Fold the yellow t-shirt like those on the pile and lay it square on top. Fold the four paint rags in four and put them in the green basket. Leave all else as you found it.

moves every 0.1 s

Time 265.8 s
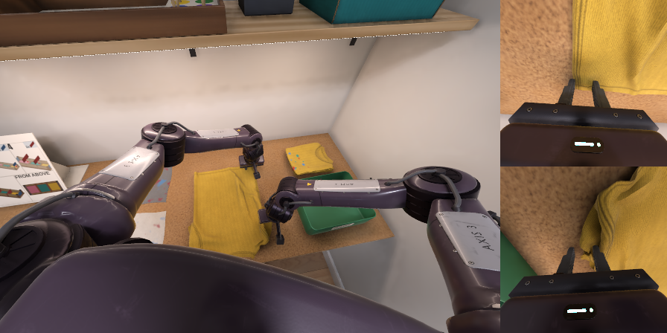C553 R526674314496598521401500484034e594570289 L506674381495595531401500484033e452573326

hold
R500503499500500499500
hold
R502503500 L500503499500500499497
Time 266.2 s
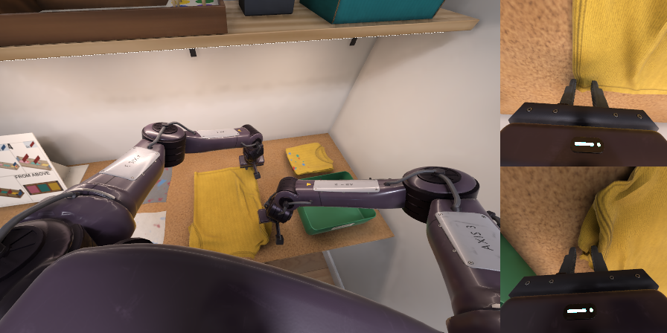C553 R526674314496598521401499484028e594570289 L506674381495595531401500485025e453573326

hold
R502503500500500499494 L500503498500500500497
hold
R502503499500500499494 L499503498500500499494
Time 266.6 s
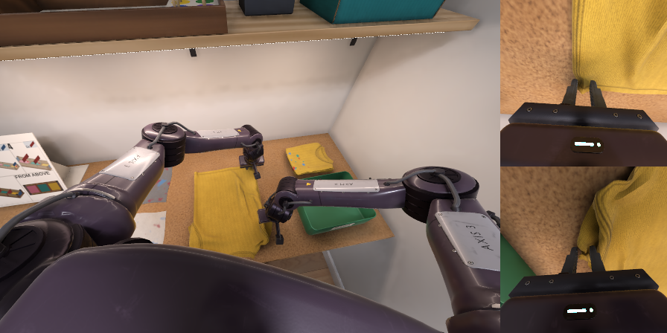C553 R526674314496598521401499484017e593570289 L506674381495595531401500484017e453573326

R501503499 L497503498
R500503499500501499494 L497503498499500500494
R500503499 L496503498
R500502499500500499497 L497503498500500500496
